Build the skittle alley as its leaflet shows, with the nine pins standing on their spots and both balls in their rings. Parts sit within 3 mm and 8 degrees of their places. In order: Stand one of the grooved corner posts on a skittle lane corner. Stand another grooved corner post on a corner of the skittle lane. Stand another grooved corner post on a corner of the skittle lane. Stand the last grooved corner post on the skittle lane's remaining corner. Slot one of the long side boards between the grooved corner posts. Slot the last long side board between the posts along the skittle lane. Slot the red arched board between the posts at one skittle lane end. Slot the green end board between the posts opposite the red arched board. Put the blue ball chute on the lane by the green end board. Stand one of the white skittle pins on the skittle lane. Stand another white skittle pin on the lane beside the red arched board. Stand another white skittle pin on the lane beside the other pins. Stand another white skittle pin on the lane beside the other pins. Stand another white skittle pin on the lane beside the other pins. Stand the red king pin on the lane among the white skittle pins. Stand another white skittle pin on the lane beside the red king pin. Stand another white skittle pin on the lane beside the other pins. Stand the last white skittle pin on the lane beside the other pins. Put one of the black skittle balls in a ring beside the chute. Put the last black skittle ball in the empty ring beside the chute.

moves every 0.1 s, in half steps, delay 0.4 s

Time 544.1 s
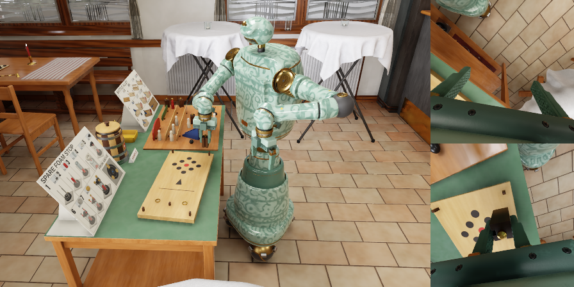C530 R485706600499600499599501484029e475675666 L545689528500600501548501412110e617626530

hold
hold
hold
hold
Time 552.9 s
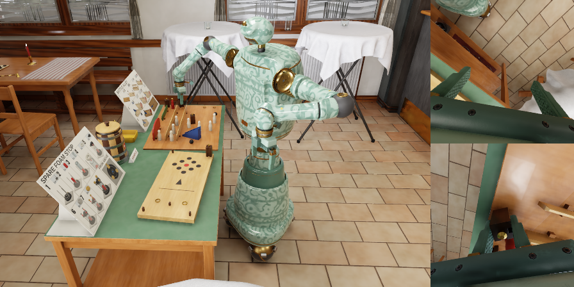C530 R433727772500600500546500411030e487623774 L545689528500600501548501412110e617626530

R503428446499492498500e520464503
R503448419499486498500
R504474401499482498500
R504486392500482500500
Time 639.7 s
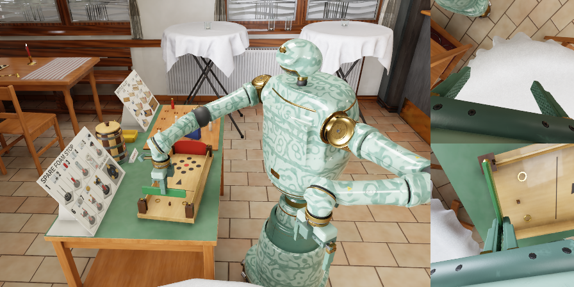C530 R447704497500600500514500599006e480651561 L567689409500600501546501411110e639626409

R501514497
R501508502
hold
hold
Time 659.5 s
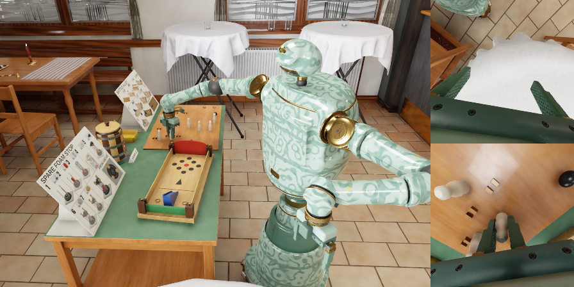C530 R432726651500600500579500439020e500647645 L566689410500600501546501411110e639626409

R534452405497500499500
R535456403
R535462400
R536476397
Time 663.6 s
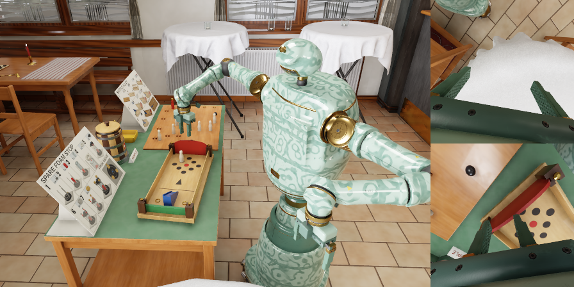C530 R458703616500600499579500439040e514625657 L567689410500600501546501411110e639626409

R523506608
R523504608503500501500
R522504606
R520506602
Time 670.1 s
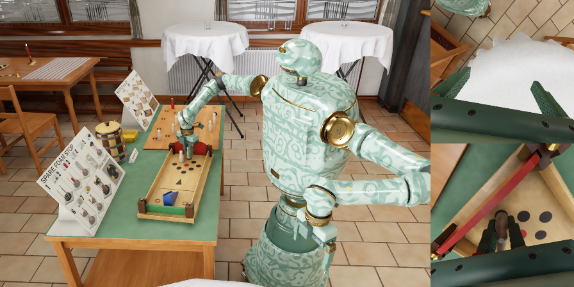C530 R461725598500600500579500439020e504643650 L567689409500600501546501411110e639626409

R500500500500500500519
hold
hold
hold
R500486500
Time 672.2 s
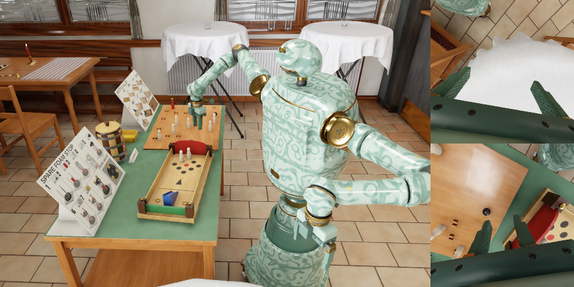C530 R473704636500600500557500418039e529609660 L567689409500600501546501411110e639626409

R529504602502524499500
R530504604502524499500
R532502603500522500500
R531502601500522500500
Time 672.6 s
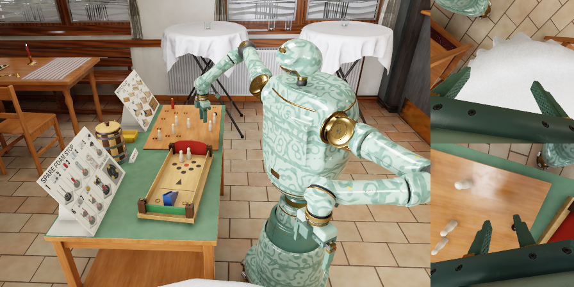C530 R479704660500600499541500409039e538606661 L567689410500600501546501411110e639626409

R531504601502524499500
R528510596502522499500
R524520584502520499500
R517530563502514499500
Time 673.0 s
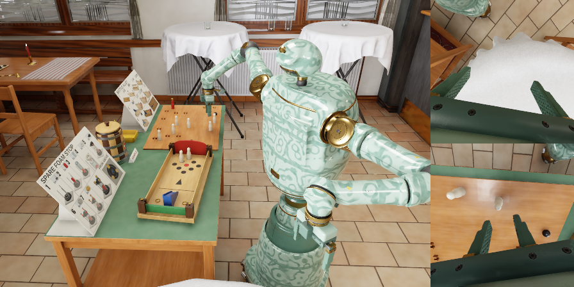C530 R486705682500600499524499403039e541608662 L566689410500600501546501411110e639626409

R509536534503508501500e490542507
R502530512
hold
R500502500500500500500
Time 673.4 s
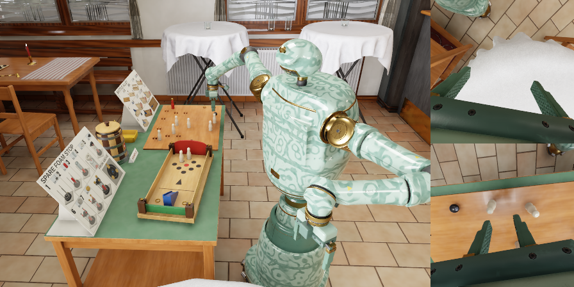C530 R492708703500600499507499400039e540615664 L567689410500600501546501411110e639626409

hold
hold
R500514500
R499530498
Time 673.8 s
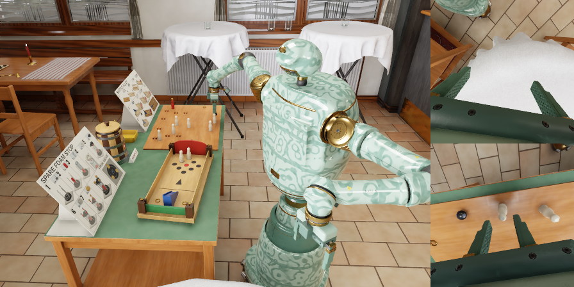C530 R493713708500600500504500400039e538621665 L567689410500600501546501411110e639626409

R499552498
R498564501e481546499
R498556501e490546498
R500540500e495534498
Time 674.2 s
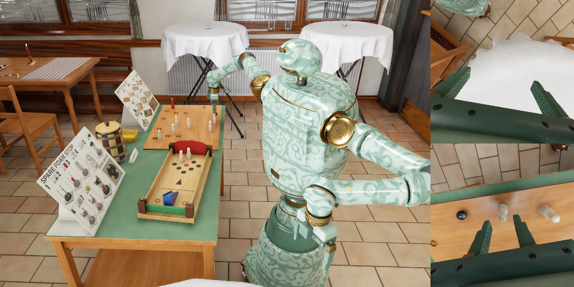C530 R493715708500600500504500400039e538622665 L567689409500600501546501411110e639626409

R502520499e499516498
hold
hold
R500500500
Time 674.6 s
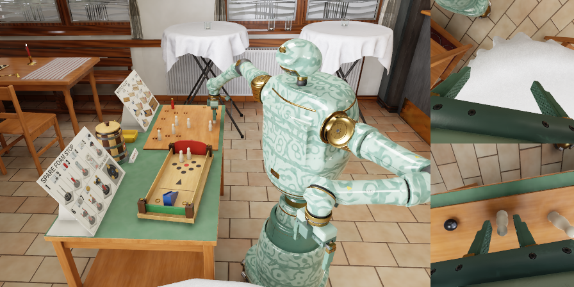C530 R493727708500600500504500400039e534631664 L566689410500600501546501411110e639626409

hold
R500500500500500500460
hold
hold
hold
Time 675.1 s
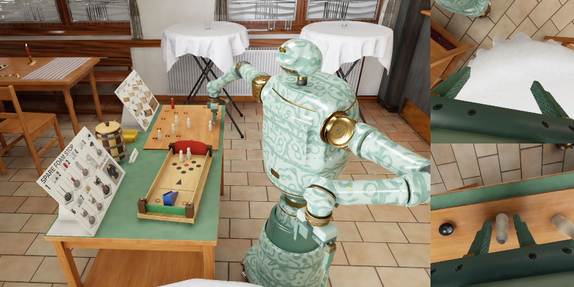C530 R493729708500600500504500400039e534633664 L567689410500600501546501411110e639626409

R500496500
R500476500
R500452496
R499430476500502500500
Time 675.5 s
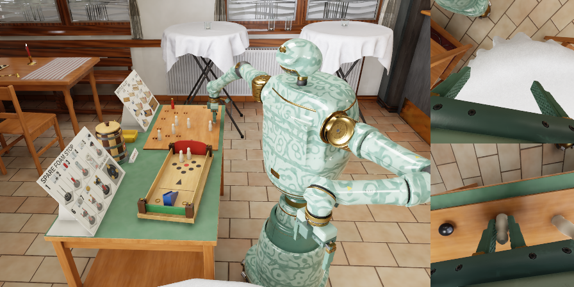C530 R493729708500600500504500400021e534633664 L567689410500600501546501411110e639626409

R492422455
R487426432
R482442415497504499500
R478464403
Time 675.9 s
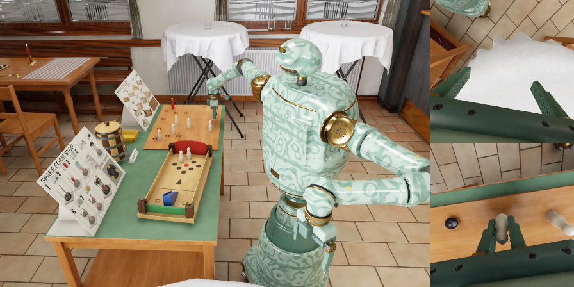C530 R492722707500600500503500400021e536629665 L566689410500600501546501411110e639626409

R477480397497504499500
R477488392498504501500e498474492
R477490392498504501500e492480493
R479488391497506499500e485482492
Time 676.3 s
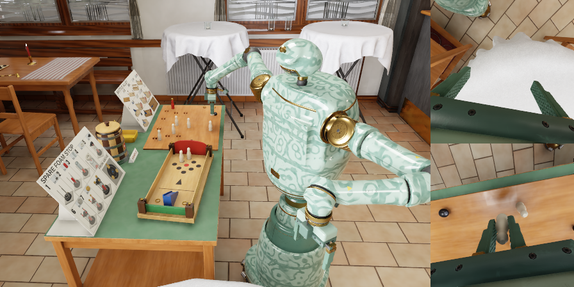C530 R489708691500600501501501400021e544615664 L567689409500600501546501411110e639626409

R480488393e478484493
R478490394500504500500e475494495
R478490394500504500500e468498494
R478488394498504501500
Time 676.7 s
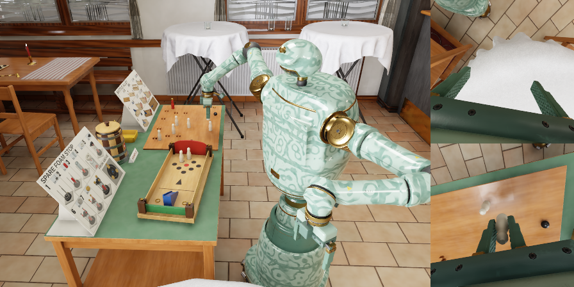C530 R484705668500600501498501400021e543608662 L567689410500600501546501411110e639626409

R478488394497504499500
R479488396497504499500
R478490394498504501500
R478490394498506501500e444546493
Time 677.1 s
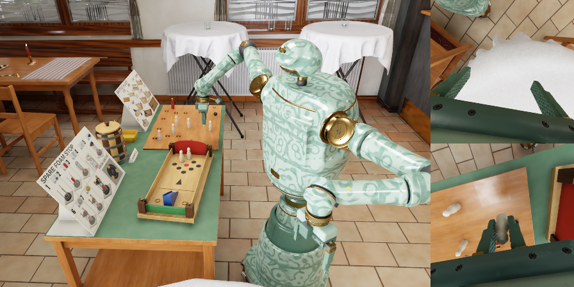C530 R480703644500600501494501400021e538606661 L567689410500600501546501411110e639626409

R479492396
R477498397500504500500
R478510398500506500500
R480534406
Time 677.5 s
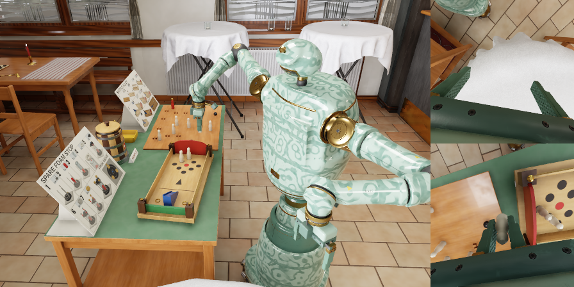C530 R475701621500600500491500400021e527609659 L567689409500600501546501411110e639626409

R484558423498504501500
R490574451
R497580481
R501568497
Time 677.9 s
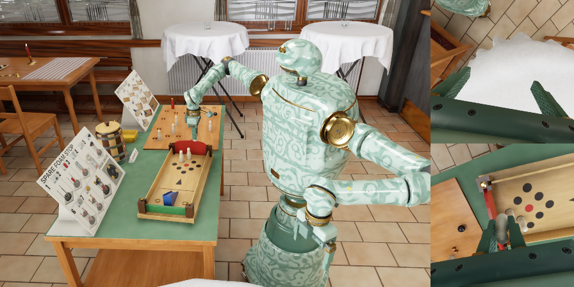C530 R470702599500600500488500401021e513625656 L567689409500600501546501411110e639626409

R501548502
R499524503
hold
R501500502
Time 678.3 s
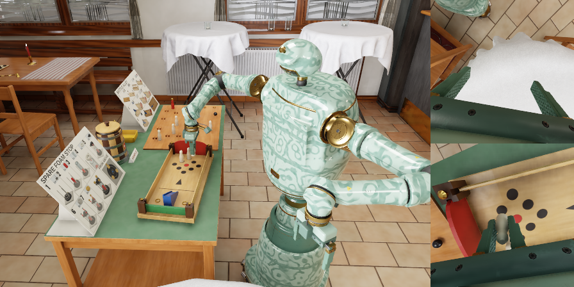C530 R468718589500600500486500401021e504642650 L566689409500600501546501411110e639626409

hold
hold
hold
R500510500
R500518500
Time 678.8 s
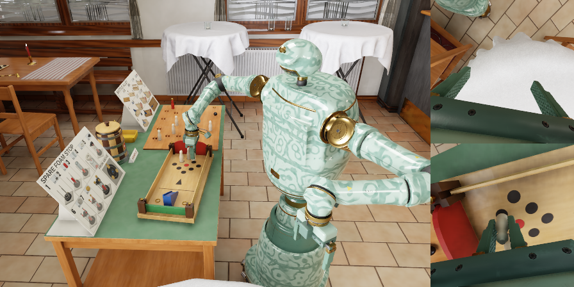C530 R468722590500600499486499401021e504645649 L567689409500600501546501411110e639626409

R500518500
R500514500
hold
R503502501
hold
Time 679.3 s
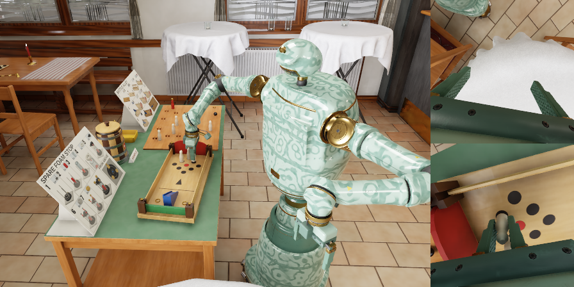C530 R468724590500600500486500401021e504646649 L567689409500600501546501411110e639626409

hold
R500500500502500499519
hold
hold
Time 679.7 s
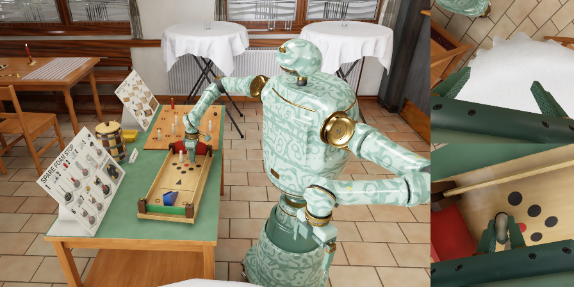C530 R468726590500600500486499401021e504647648 L567689409500600501546501411110e639626409

hold
R500496500
R500474500
R501448502
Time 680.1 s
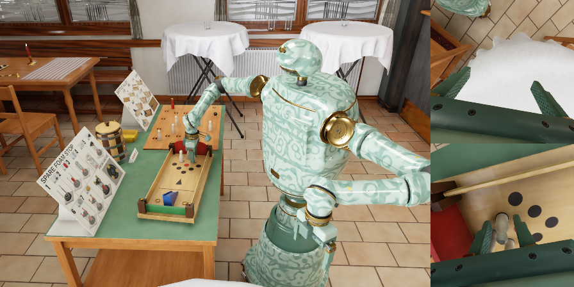C530 R468726590500600500486500401040e504647648 L567689409500600501546501411110e639626409

R502422504
R504406512
R511414542
R516440573
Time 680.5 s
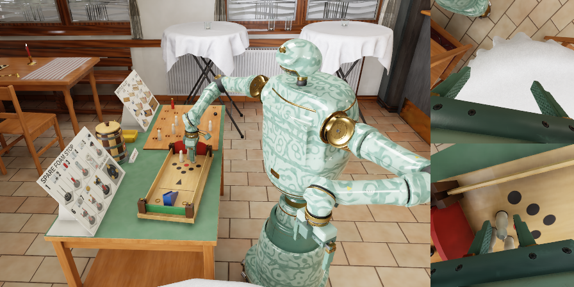C530 R468723590500600500486500401040e504646649 L566689410500600501546501411110e639626409

R521470595
R523494608e567404524
R524504610e565422516
R523504608e563440512
